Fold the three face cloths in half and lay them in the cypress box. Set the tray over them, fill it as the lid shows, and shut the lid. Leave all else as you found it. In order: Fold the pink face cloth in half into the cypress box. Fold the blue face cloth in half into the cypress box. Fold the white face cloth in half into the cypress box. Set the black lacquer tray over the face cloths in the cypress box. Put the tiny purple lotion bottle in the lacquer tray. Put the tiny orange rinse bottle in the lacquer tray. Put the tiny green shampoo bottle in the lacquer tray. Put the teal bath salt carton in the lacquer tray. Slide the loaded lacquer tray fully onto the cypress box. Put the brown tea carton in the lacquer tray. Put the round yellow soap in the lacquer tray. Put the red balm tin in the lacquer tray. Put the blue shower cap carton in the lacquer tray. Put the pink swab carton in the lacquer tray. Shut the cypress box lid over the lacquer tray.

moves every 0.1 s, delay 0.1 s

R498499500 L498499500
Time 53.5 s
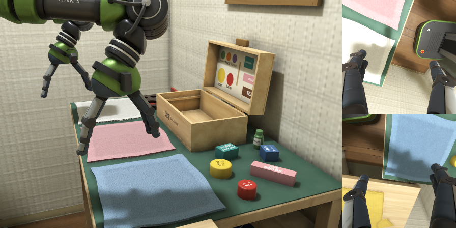C519 R480558390500600500582500557126t500425646i512574647m488574647e409484406 L420564501500600500418500443126t500575645i512426647m488426647e353479504

B503497497
B511490489
R500499500 B522481478
B533472467
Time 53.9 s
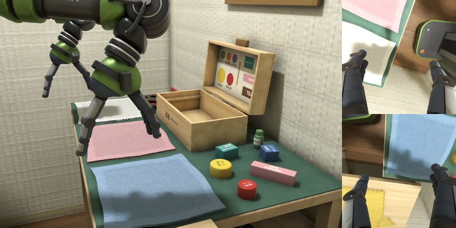C519 R482557384500600500584500555126t500425646i512574647m488574647e414483402 L426564497501600500416500445126t500575645i512426647m488426647e361478502

B540464459
B545459454
B546457452
B545459453
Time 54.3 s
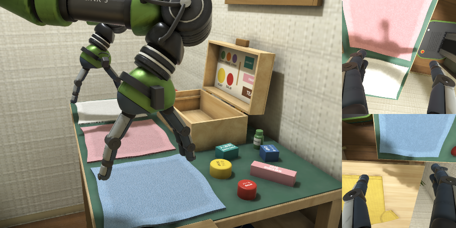C519 R497558363500600500589500545126t500425646i512574647m488574647e427483391 L453565481500600500411500455126t500575645i512426647m488426647e383478495

B540463458
B533470465
B524478475
B514489486
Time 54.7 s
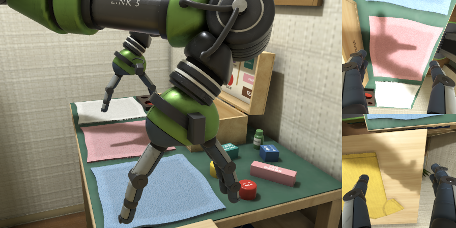C519 R508558338500600500594500535126t500425646i512574647m488574647e442484373 L478564461499600500406500466126t500575645i512426647m488426647e411479483

hold
hold
hold
hold
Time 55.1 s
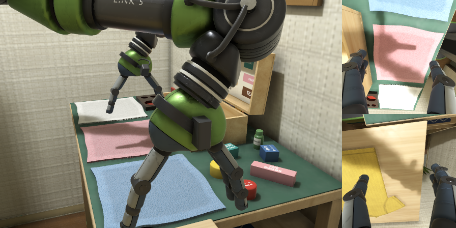C519 R508557336500600500594500533126t500425646i512574647m488574647e444484370 L480564459500600500406500467126t500575645i512426647m488426647e416479480

hold
hold
hold
hold
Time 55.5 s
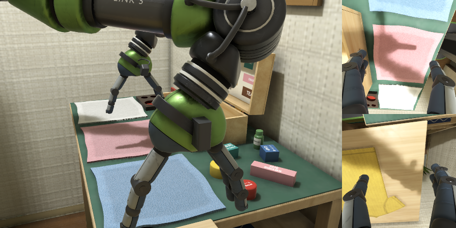C519 R509558336500600500594500533126t500425646i512574647m488574647e445483370 L481564458500600500406500467126t500575645i512426647m488426647e417478480

hold
hold
hold
hold
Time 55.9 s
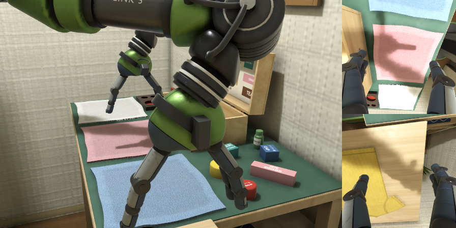C519 R508557336500600500594500533126t500425646i512574647m488574647e445484370 L480564459500600500406500467126t500575645i512426647m488426647e417479480

hold
R502499508501496499500 L502499504499504497500
R505498516503492498500 L504498507499508494500
R507497523504488497500 L506498511498512492500
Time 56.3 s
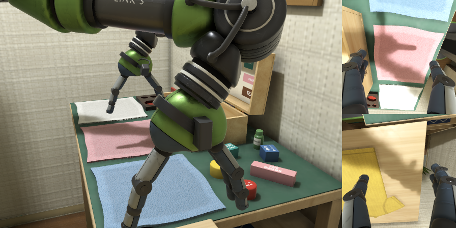C519 R509558337500600501594500535126t500425646i512574647m488574647e445483370 L481564459501600500405501468126t500575645i512426647m488426647e417479480

R508496527505487497500 L507497512498514491500
R508497528505486497500 L508496512498516491500
R509497529505485497500 L509496512499516490500
R509497530505484497500 L508495512499517491500
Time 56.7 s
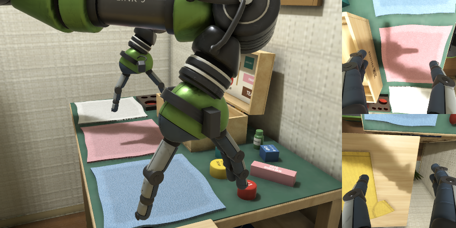C519 R512557346503600506587494549126t500425646i512574647m488574647e444485374 L484563463511599496402510485126t500575645i512426647m488426647e413482482

R508496531505484496500 L507495512499517491500
R506496532505483497500 L506493512499518491500
R506495533505483496500 L504493512500518491500
R505495533505482497500 L503492512500518492500
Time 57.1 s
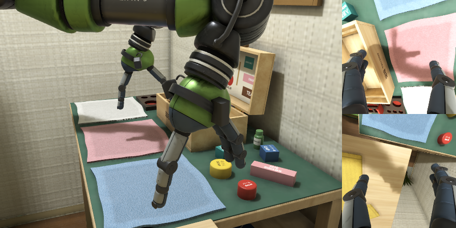C519 R515556354504599512578489561126t500425646i512574647m488574647e442486376 L487562466518598493402518501126t500575645i512426647m488426647e411483483

R505494534505482497500 L503492512500518492500
R504495534505482497500 L502491512500519493500
R503495535505481497500 L501491512500520493500
R501494535505481497500 L499490512501520494500
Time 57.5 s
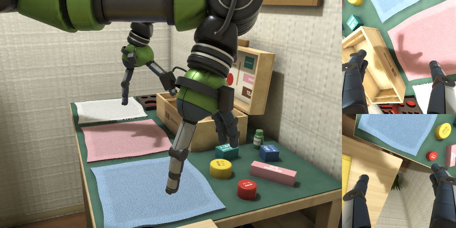C519 R517555365505598518565484574126t500425646i512574647m488574647e440487380 L488560469525596488406527520126t500575645i512426647m488426647e407486484

R500493536505480497500 L497490512501520494500
R499493536505480497500 L496489511501520494500
R498493536505479497500 L495489510501520495500
R497493536504479497500 L494488510501520496500
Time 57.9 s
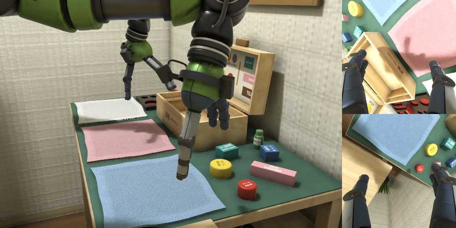C519 R517553375503597523547478585126t500425646i512574647m488574647e438489383 L488557473528595483414532540126t500575645i512426647m488426647e403488485

R497492536504479497500 L493489509501521496500
R495492536504479497500 L491489509501521497500
R494492536504478497500 L490489508501521497500
R493491536504478497500 L489488508501521498500
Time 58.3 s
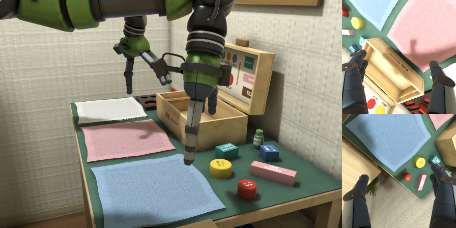C519 R516551386500596528526473593126t500425646i512574647m488574647e435490386 L486553475527594478426535558126t500575645i512426647m488426647e398490486

R492491535503478497500 L488487506501521498500
R491491535503478497500 L486488505501521499500
R490491534503477497500 L485488504500521499500
R489491534502477498500 L484488503499521499500
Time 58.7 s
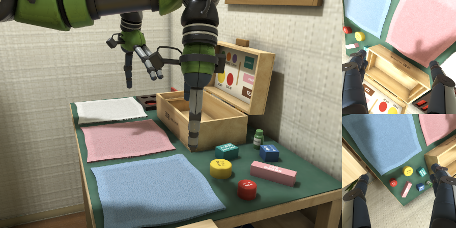C519 R514549397496595531503469595126t500425646i512574647m488574647e431492389 L483550477523593473442535573126t500575645i512426647m488426647e394492487

R489492531502478498500 L484489503499521500500
R491493523501484498500 L488491501499515500500
L492495501500509500500
R497498506
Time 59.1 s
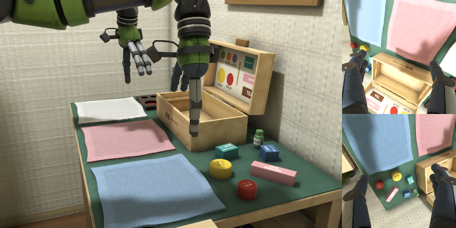C519 R511547406491595531482468593126t500425646i512574647m488574647e428493391 L478547477518593468457536583126t500575645i512426647m488426647e390493488

hold
hold
hold
hold
hold
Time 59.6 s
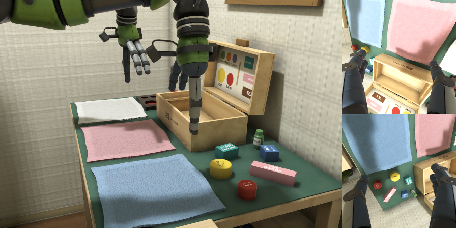C519 R511546407491595531480468593126t500425646i512574647m488574647e427493391 L478547477517593468459536584126t500575645i512426647m488426647e389493488

R498498500
L498499500
R498498501
hold
R498499501
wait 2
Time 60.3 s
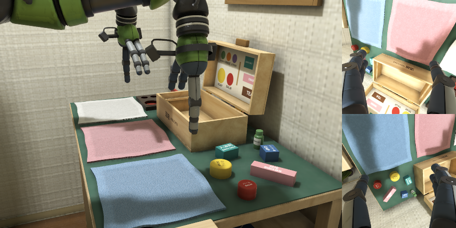C519 R511546407491595531480468593126t500425646i512574647m488574647e427493391 L478546477517593468459536584126t500575645i512426647m488426647e389493488

R495496509501493499500t500508500i500492500m500492500 L493496500499507500500t500491500i500509500m500509500
R491494518501486498500t500512500i500488500m500488500 L488492499499513500500t500488500i500512500m500512500
R487492526501480498500t500511500i500489500m500489500 L484489499498519500500t500489500i500511500m500511500
R486490528501478497500t500510499i500490499m500490499 L482488499498521500500t500489499i500511499m500511499
R485490528501477497500t500511500i500489500m500489500 L482488499498523500500t500489500i500511500m500511500
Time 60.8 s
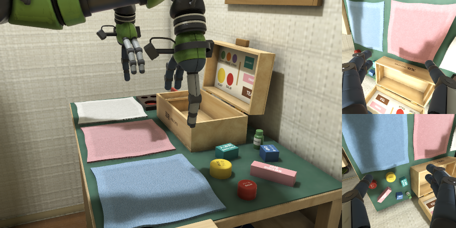C519 R509545411489595531470467590109t500436646i512563647m488563647e425494392 L475545477514593466468537587110t500564646i512437647m488437647e387494488

R484490528501477497500t500511500i500489500m500489500 L482488500498523500500t500489500i500511500m500511500
R484490527500477497500t500512500i500488500m500488500 L483489500499523499500t500488500i500512500m500512500
R484490526500477496500t500511500i500489500m500489500 L484489501499523499500t500489500i500512500m500512500
R484489525500477496500t500511500i500489500m500489500 L485489502499523498500t500489500i500512500m500512500
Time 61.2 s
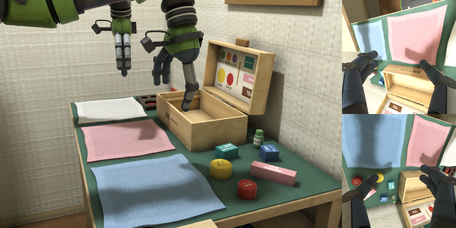C519 R505542420485595528448468579084t500449646i512550647m488550647e422494393 L470541477505592461489539592084t500551646i512450647m488450647e384495489

R482490524500478496500t500511500i500488500m500488500 L486489503500522498500t500488500i500512500m500512500
R482490523500478496500t500512500i500488500m500488500 L486489504501522497500t500488500i500512500m500512500
R483489522500478496500t500503500i500497500m500497500 L488489504501522497500t500496500i500503500m500503500
R483490521499478496500t500515497i500489498m500489498 L488489505502522496500t500485497i500512498m500512498
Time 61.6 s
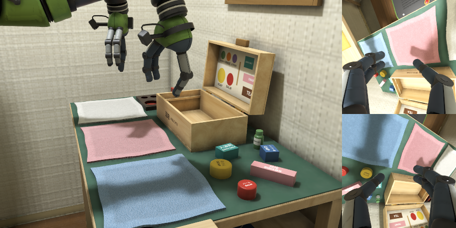C519 R500539427483596524430471565056t500462646i512536647m488536647e418495394 L466538477497592461512539591055t500537646i512465647m488465647e380496489

R483489520499478496500t500503499i500497499m500497499 L489490505502522496500t500496499i500503499m500503499
R483489520499479495500t500515497i500488498m500488498 L491489506503522495500t500485497i500512498m500512498
R483489519499479495500t500497501i500501501m500501501 L492490507503522495500t500504501i500498501m500498501
R483489518499479495500 L493490508504521495500
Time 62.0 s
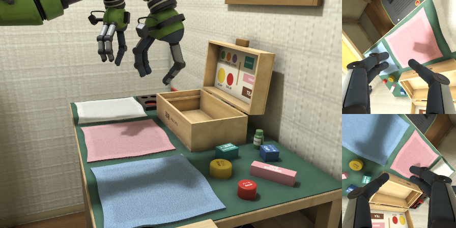C519 R495536433482597518415475547040t500472644i512529646m488529646e414496394 L462535479492593464535536586038t500527644i512472646m488472646e376496489

R484489517499480495500 L493490508505521495500
R484489516498480495500 L494490508505520495500
R484489515498481495500 L495490508505520495500
R484490515498481495500 L497490508506519495500
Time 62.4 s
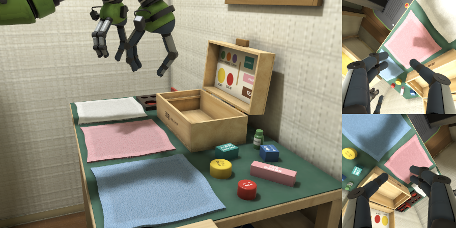C519 R490533439484598513406481527044t500469645i512530647m488530647e411497394 L461532482490595471555530578044t500531645i512470647m488470647e373497490

R484489514499481495500 L498490509506519494500
R485489514499482495500 L499490509506518494500
R485489513498482495500 L499490509506518494500
R486489512498483494500 L500490509507517494500
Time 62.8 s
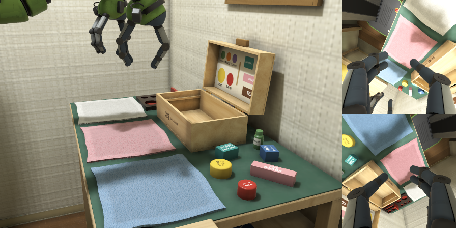C519 R486530443487599508401486508045t500468645i512530647m488530647e407497393 L460529485490597478572522566045t500532645i512470647m488470647e371497490

R486489511498483494500 L500490508507516494500
R486489511498484494500 L501490508507516494500
R486489510498484495500 L501490508507515494500
R487489510498485495500 L502490508507515494500
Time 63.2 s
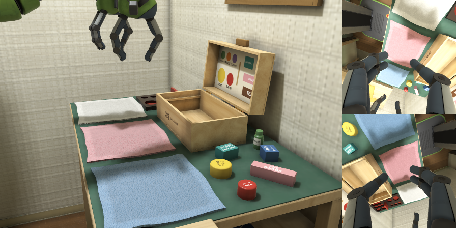C519 R482527447492600504401492490045t500468645i512530647m488530647e405497392 L460526487493599487583513554045t500532645i512470647m488470647e368497490

R488489510499485495500 L502490508508514495500
R488490509499486494500 L503490507508513495500
R489490508499487495500 L503490506507512495500
R492493505499491496500 L502493504505509496500
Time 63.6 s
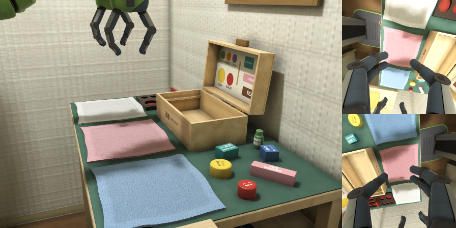C519 R478523450498600501404498473045t500468645i512530647m488530647e402498390 L462523491498600497592503539045t500532645i512470647m488470647e366498490

R495495503
L500498501
hold
hold
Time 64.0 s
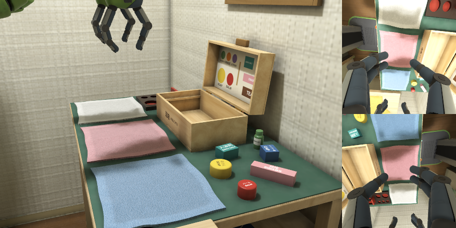C519 R477522451501600500406501467045t500468645i512530647m488530647e402498390 L462522491501600500594500533045t500532645i512470647m488470647e365498490

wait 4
R499500499
hold
hold
R499501499 L499501500
R499505500e500506500 L499505500e500506500
R499512500e501512500 L499512500e500512500
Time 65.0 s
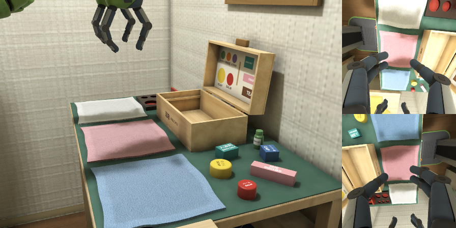C519 R477522451501600500406501467045t500468645i512530647m488530647e401498390 L462522491501600500594499533045t500532645i512470647m488470647e365498490

R499520500e501520501 L499519500e500520500
R499527500e500525500 L499527500e500525500
R499532499e499528499 L499532499e499528500
R499533499e499529499 L499533499e498529500
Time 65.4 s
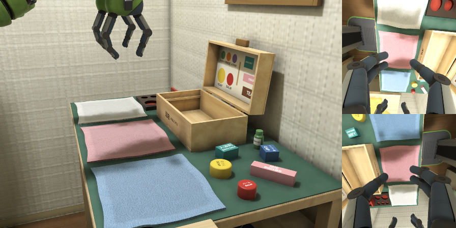C519 R477527451501600500406501467045t500468645i512530647m488530647e401502390 L462527492501600500594499533045t500532645i512470647m488470647e365502490

R499532499e499529499 L499531499e499529500
R499530500e500529500 L499530500e500529500
R499528500e501529501 L499528500e501529500
R499527500e501529501 L499528500e501529500
